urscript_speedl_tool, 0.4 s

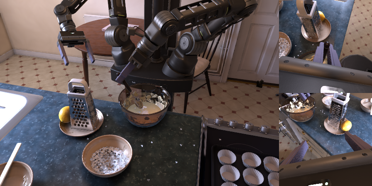R -265 477 902, 37 58 -73, -79 -21 -57, 110. L -74 467 739, -62 79 -6, 13 18 98, 12. Camera 1551, 0 59 81, 100 0 0

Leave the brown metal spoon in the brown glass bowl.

speedl(in_tool([0.000, 0.000, 0.000, 0.00, 0.00, 0.00]), a=5) # right
rq_move(0) # right
speedl(in_tool([-0.024, 0.050, 0.047, 0.14, 0.04, 0.13]), a=5) # left
rq_move(254) # left
